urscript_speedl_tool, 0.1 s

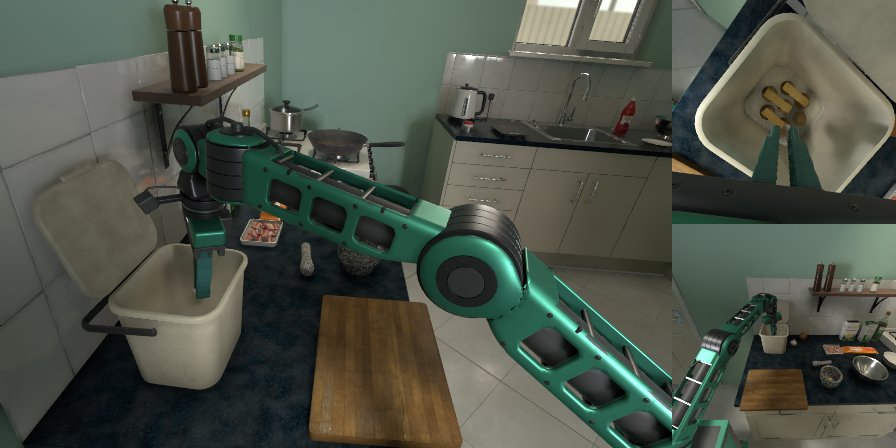R -216 450 571, -12 99 6, -43 -11 90, 13. Camera 1448, 3 47 88, 100 -7 0

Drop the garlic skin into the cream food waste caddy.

speedl(in_tool([0.000, 0.000, 0.000, 0.00, 0.00, 0.00]), a=5)
rq_move(180)
